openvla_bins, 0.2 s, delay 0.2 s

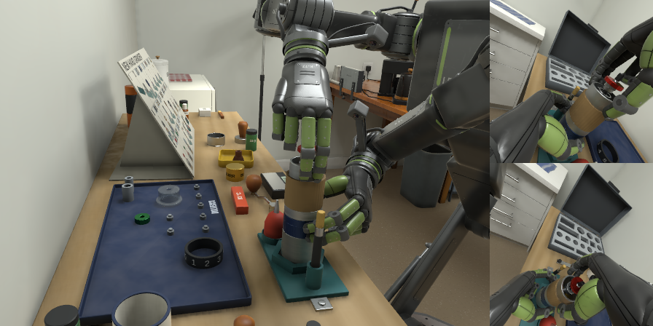R 91 0 535, -3 93 36, -9 35 -93, 55, tips 15 12 125, 23 81 125, 6 81 125, -10 40 66, -21 39 59. L 88 85 566, -90 42 -13, -29 -35 89, 47, tips 15 -16 124, 24 -78 125, 7 -78 125, -10 -43 56, -22 -42 50. Base. Camera 350, 3 -94 -35

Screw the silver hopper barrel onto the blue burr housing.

128 128 128 130 65 104 146 128 128 128 128 128 128 128 128 128 128 128 128 128 128 128 128 128 128 128 128 128 87 128 128 128 128 128 128 128 128 128 128 128 128 128 128 128 128 128 128
